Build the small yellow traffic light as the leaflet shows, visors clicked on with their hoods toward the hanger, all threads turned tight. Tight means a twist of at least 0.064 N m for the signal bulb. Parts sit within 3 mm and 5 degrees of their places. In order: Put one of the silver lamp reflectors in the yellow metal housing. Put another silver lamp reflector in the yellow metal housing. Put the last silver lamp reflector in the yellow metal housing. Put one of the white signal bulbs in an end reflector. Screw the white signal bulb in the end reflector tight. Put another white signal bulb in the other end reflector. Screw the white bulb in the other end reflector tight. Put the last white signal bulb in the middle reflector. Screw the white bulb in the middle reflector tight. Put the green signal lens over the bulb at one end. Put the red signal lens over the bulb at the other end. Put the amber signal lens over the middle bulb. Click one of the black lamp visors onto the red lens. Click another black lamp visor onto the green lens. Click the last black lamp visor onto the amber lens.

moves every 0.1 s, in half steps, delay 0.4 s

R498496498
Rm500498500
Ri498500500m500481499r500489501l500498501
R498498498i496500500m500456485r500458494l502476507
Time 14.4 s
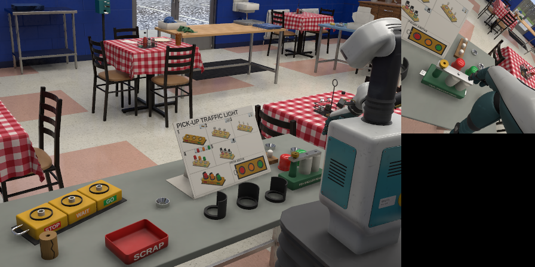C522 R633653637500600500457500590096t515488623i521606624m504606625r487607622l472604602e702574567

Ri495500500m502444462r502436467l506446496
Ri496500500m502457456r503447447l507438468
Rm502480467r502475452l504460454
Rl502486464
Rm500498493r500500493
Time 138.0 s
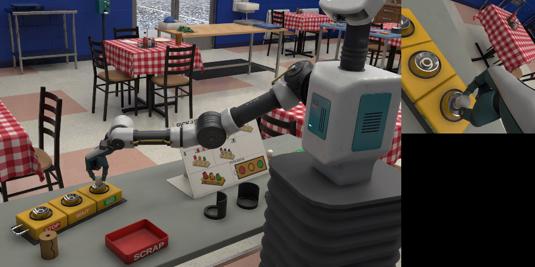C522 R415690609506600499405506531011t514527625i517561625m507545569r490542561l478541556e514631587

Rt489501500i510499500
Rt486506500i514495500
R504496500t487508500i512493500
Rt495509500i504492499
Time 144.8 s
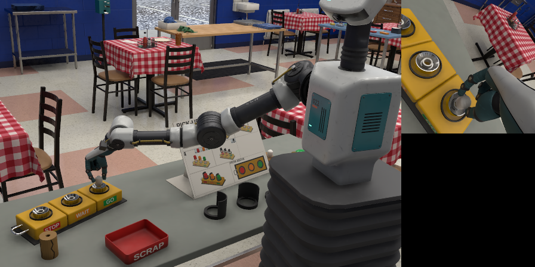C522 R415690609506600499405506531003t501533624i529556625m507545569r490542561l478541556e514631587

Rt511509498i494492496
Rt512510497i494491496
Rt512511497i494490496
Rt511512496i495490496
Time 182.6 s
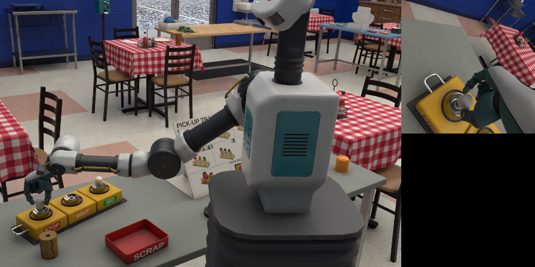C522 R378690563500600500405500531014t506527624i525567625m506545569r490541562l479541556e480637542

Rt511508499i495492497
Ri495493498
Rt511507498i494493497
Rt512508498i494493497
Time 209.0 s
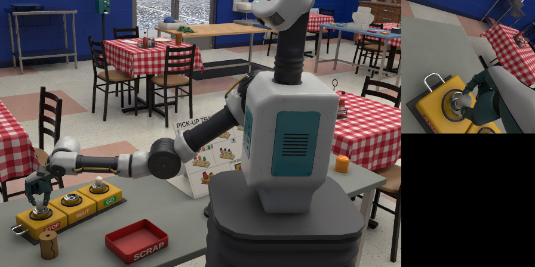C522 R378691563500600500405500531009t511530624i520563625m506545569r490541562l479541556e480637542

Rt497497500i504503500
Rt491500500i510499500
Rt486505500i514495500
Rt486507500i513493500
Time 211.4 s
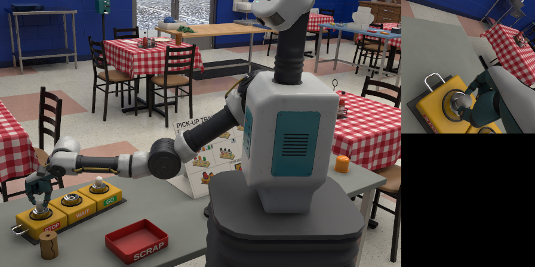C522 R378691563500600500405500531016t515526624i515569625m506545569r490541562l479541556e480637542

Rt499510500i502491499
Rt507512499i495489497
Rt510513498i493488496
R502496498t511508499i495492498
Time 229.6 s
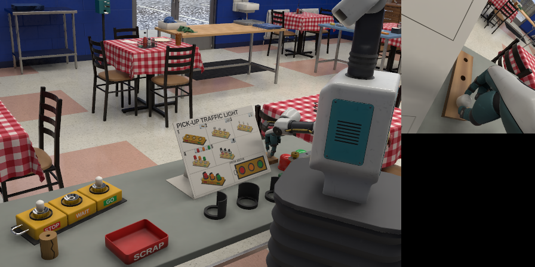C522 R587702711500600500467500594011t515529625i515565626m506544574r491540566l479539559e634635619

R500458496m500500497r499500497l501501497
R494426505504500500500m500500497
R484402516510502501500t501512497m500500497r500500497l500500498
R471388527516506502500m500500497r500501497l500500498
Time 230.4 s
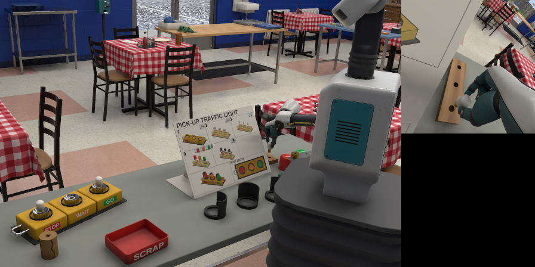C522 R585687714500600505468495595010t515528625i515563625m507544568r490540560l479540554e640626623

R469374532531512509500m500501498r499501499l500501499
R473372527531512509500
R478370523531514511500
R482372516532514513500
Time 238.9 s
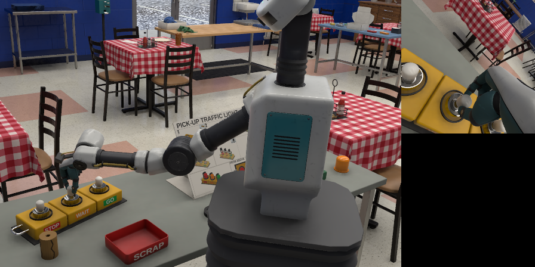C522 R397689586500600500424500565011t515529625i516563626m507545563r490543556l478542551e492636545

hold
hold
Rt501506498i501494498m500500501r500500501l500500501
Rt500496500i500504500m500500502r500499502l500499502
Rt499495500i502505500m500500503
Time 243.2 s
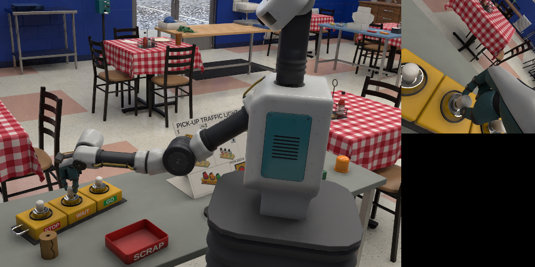C522 R396689586500600500424500565010t511528625i519562626m507545570r490542562l479541556e492636545

Rt498497499i501504499
Rt492499500i508501500
Rt486503500i514497500
Rt484507500i515493500
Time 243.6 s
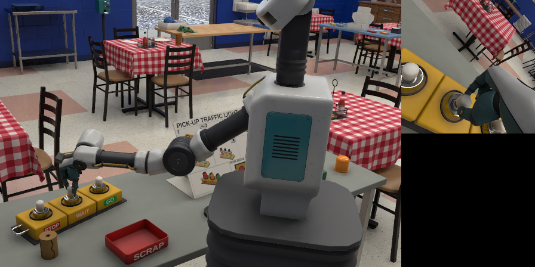C522 R396689586500600500424500565014t516526625i515566626m507545570r490542562l479541556e492636545

Rt490509500i509492500
Rt500511500i501490499
Rt508513499i494488497
Rt511513498i493487496
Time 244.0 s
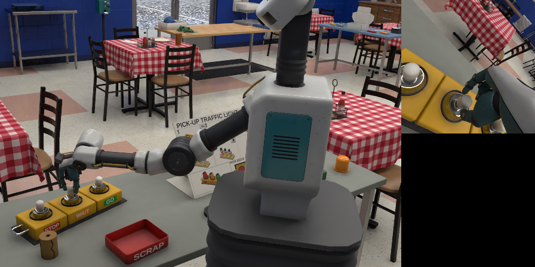C522 R396689586500600500424500565015t506526625i525566626m507545570r490542562l479541556e492636545

Rt511508499i494492497
Rt511507499
Rt511506499i494493497
Rt512508498
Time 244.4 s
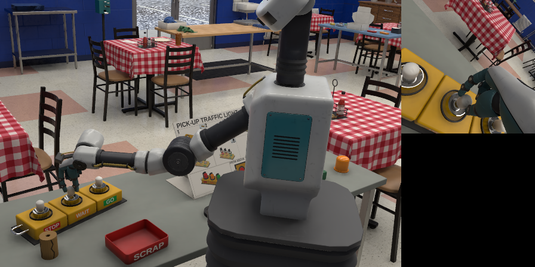C522 R397689586500600500424500565001t501535625i529557625m507545570r490542562l479541556e492636545

Rt513510497i494492496
Rt512511496i494491496
Rt512512496i494490496
Ri495489496
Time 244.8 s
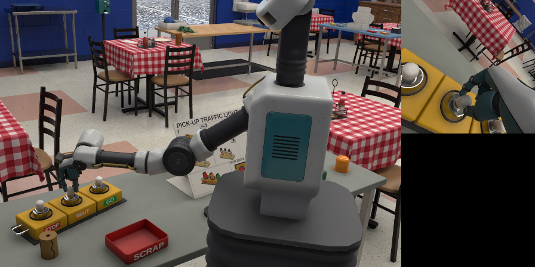C522 R396689586500600500424500565006t505531625i525559626m507545570r490542562l479541556e492636545

Rt509514496
Rt503499499i498502500
Rt501496499i499505500
Ri500505500
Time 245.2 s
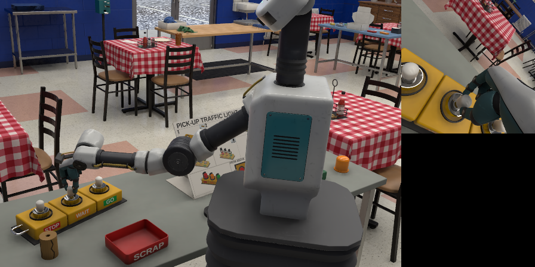C522 R396689586500600500424500565011t513528625i517563626m507545570r490542562l479541556e492636545

R502496498t494497500i505503500
Rt488501500i512499500
Rt484506500i515494500
Rt487509500i511492500
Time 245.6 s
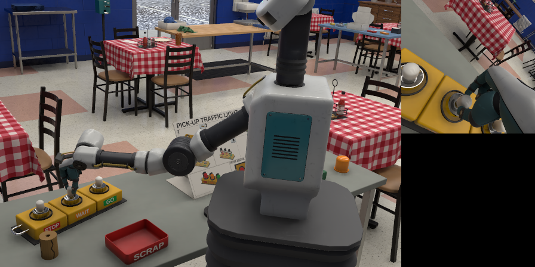C522 R396689585500600500424500565016t516526624i515567626m507545570r490542562l479541556e492636545

Rt496510500i504491499
Rt505512500i497489498
Rt510513499i493487497
Rt511508500i494491498
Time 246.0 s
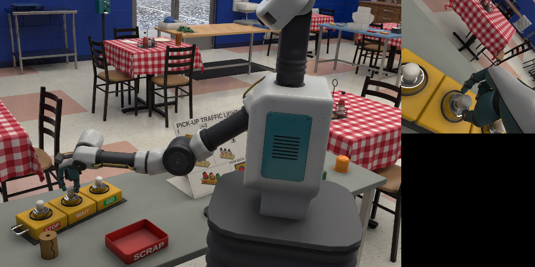C522 R396689586500600500424500565010t501529625i530563626m507545570r490542562l479541556e492636545

Rt511507499i495492497
Rt511508499i495492497
R502498498t511509498i494492496
Rt512510497i494492496
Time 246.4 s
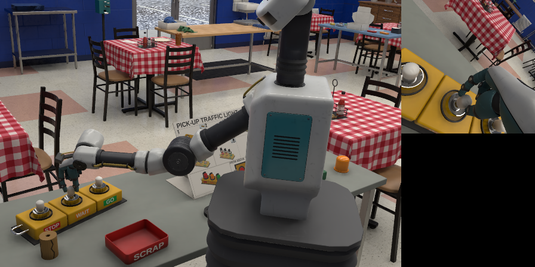C522 R397689586500600500424500565002t502534625i528557626m507545570r490542562l479541556e492636545

Rt513511497i494491496
Rt512512496i494490496
Rt511513496i495489496
Rt509514496
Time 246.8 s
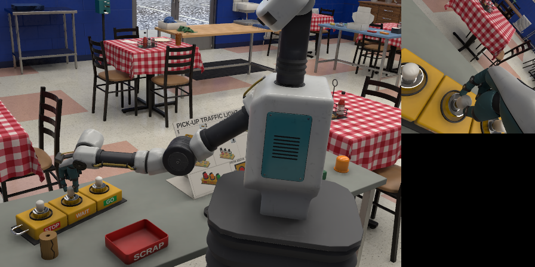C522 R396689586500600500424500565006t505531625i525559626m507545570r490542562l479541556e491636545

Rt504500499i498501500
Rt502497499i498504500
Rt501496500i499505500
Rt497497500i502503500
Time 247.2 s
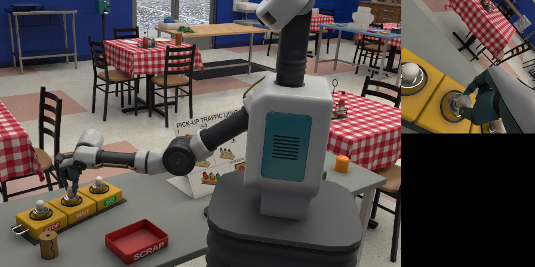C522 R396689586500600500424500565011t514528625i517563626m507545570r490542562l479541556e492636545

Rt490500500i509500500
Rt485504500i514496500
Rt485508500i514493500
Rt492509500i507492499
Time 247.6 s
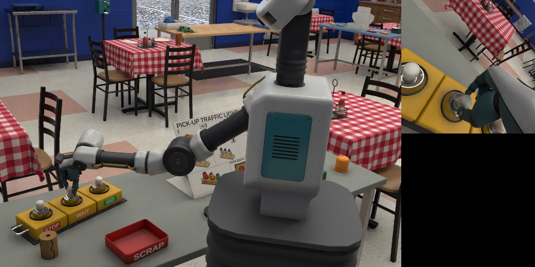C522 R396690585500600500424500565016t516525625i515567626m507545570r490542562l479541556e492636545

Rt502511499i500490498
Rt509513499i494488497
Rt510512499i493488497
Rt511507500i494492498
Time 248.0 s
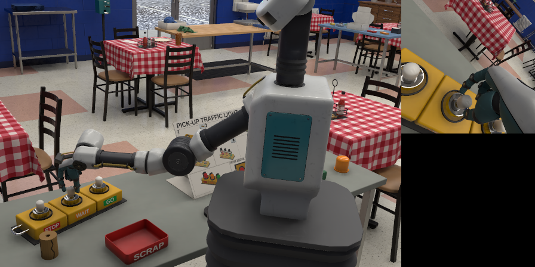C522 R396689586500600500424500565008t499530625i531561626m507545570r490542562l479541556e492636545

Rt512507499
Rt512508498i495492496
Rt512509497i494492496
Rt512510497i493492496
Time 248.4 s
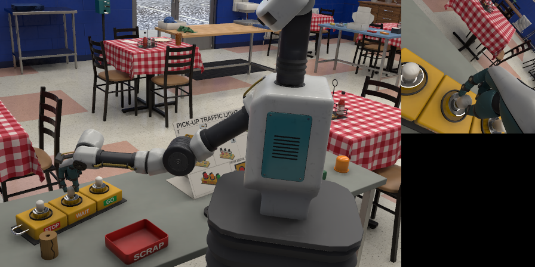C522 R396689586500600500424500565002t501534625i527557626m507545570r490542562l479541556e492636545

Rt512511496
Rt511513496i495489496
Rt510514496
hold
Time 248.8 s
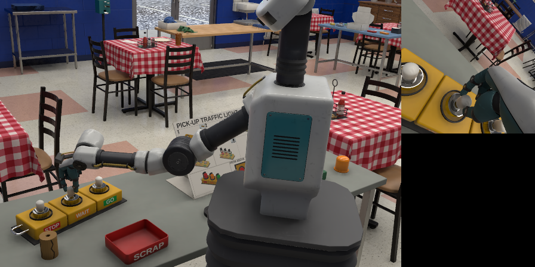C522 R396690586500600500424500565008t507530625i522561626m507545570r490542562l479541556e492636545

Rt502499500i498503500
Rt501496500i499505500
R502496496t499496500i500505500
Rt493498500i506502500
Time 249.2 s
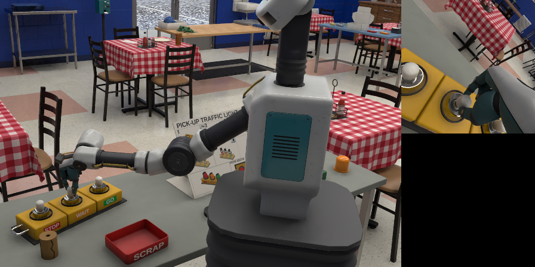C522 R397690586500600500424500565011t516528625i516563626m507545570r490542562l479541556e492636545

Rt486502500i512498500
Rt484507500i515493500
Rt489509499i511492499
Rt498510499i503491499
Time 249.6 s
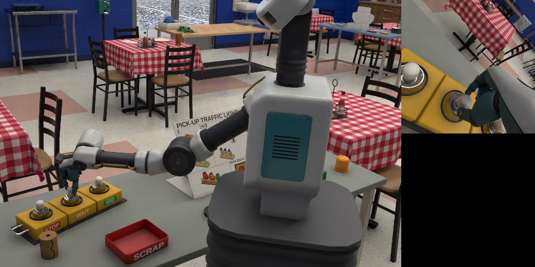C522 R396690585500600500424500565016t516525625i515567626m507545570r490542562l479541556e492636545

Rt507512499i496489498
Rt510512499i492487497
Rt511508499i494491497
Rt511507499i495492497
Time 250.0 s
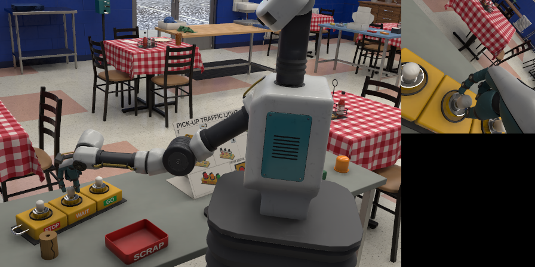C522 R396690586500600500424500565007t499531625i531561626m507545570r490542562l479541556e492636545

Rt512508498i495492496
Rt512509498i494492496
Rt512510497i493492496
Rt512510497i494491496
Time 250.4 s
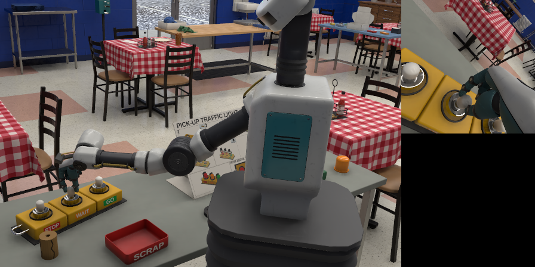C522 R397690586500600500424500565002t502534625i527557626m507545570r490542562l479541556e492636545

Rt511512496i494490496
Rt510513496
hold
Rt503499500i498501500
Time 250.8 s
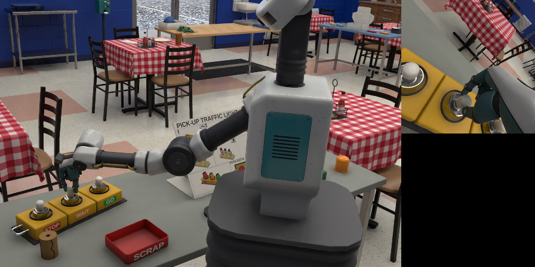C522 R396690586500600500424500565008t508530625i522561626m507545570r490542562l479541556e492636545

Rt502496500i499504500
Ri499505500
Rt496497500i504503500
Rt489501500i510500500
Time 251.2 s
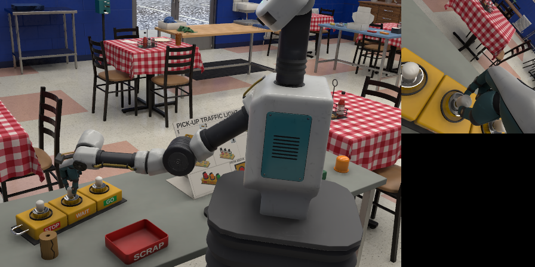C522 R397690586500600500424500565011t515529625i516563626m507545570r490542562l479541556e492636545

Rt484505500i515495500
Rt485508500i513493500
Rt494509499i506491499
Rt503511499i497489498
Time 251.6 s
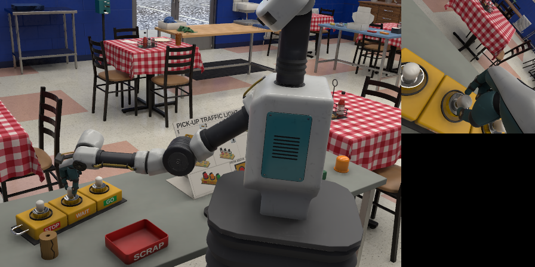C522 R396690585500600500424500565017t512525625i519568626m507545570r490542562l479541556e492636545

Rt510513499i493487497
Rt512508500
Ri495492497
Rt511508499i495492497
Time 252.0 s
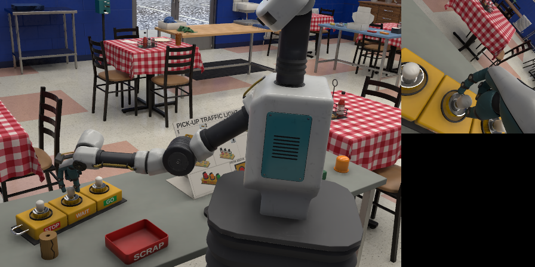C522 R396690586500600500424500565005t499533625i531560625m507545570r490542562l479541556e492636545

Rt511508498i494492496
Rt512509497i494492496
Rt512510497i493491496
Rt512511496i493490496
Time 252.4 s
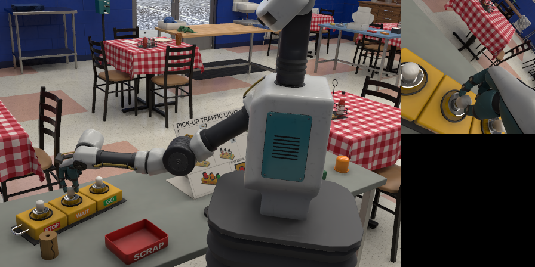C522 R397689586500600500424500565004t504533625i527558626m507545570r490542562l479541556e492636545

Rt511513496
Rt509514496i497488496
Rt504500500i498501500
Rt502498499i499503500
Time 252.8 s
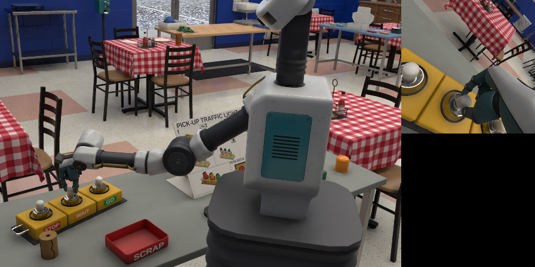C522 R396690586500600500424500565010t510529625i520562626m507545570r490542562l479541556e492636545

Rt501496499i499505500
Rt498497500i501503500
R502498498t492499500i508501500
Rt485503500i513497500
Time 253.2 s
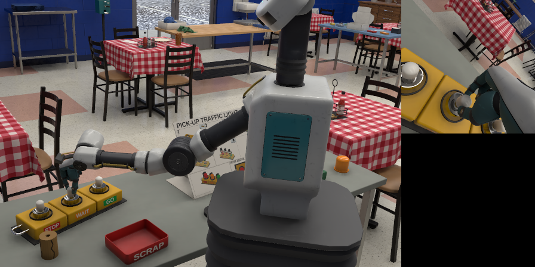C522 R397690586500600500424500565013t516527625i515565626m507545570r490542562l479541556e492636545

Rt484507500i515493500
Rt490508500i509492500
Rt500510500i501490499
Rt508513499i494488497
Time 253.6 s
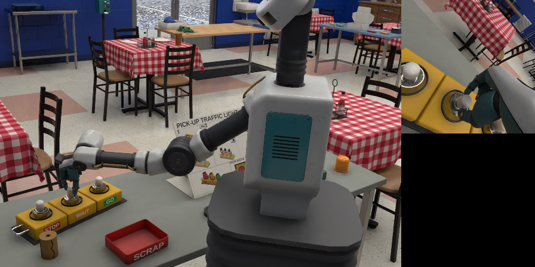C522 R396690585500600500424500565016t509525625i522567626m507545570r490542562l479541556e492636545

Rt511513499i493487496
Rt511508499i495492497
Rt511507499i495492497
Rt512507498i494493496
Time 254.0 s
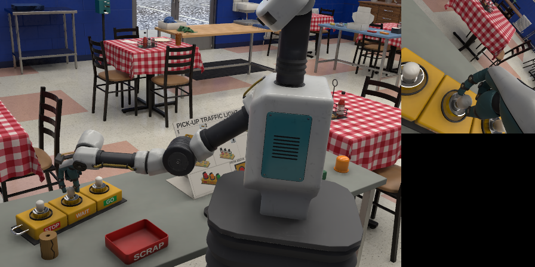C522 R397690586500600500424500565003t500534625i530558626m507545570r490542562l479541556e492636545

Rt512508498i494492496
Rt512509497i493492496
Rt512511496i494491496
Rt511512496i494490496
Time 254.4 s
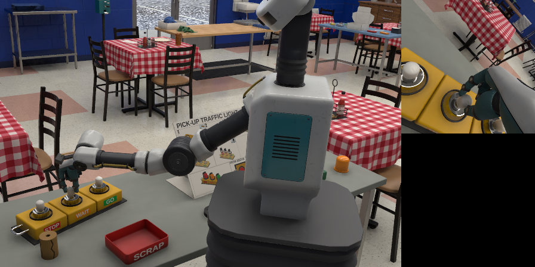C522 R397690586500600500424500565004t503533625i527558626m507545570r490542562l479541556e492636545

Rt509513496
Rt508514496
Rt502499500i498502500
Rt502496500i499505500
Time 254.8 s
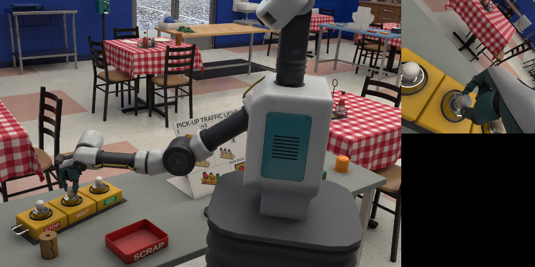C522 R397690586500600500424500565010t511529625i520562626m507545570r490542562l479541556e492636545

Rt499496500
Rt495497500i505502500
Rt487501500i511498500
Rt484506500i515494500
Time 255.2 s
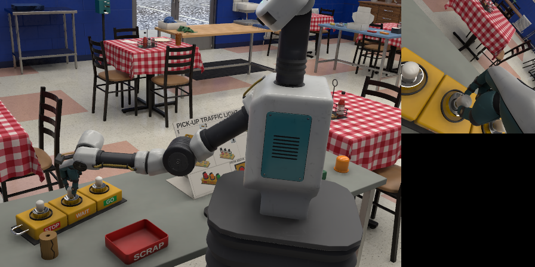C522 R397690586500600500424500565012t516528625i515565626m507545570r490542562l479541556e492636545

Rt487509500i511492500
Rt496510499i504491499
Rt505512499i496489498
Rt510513498i493487496
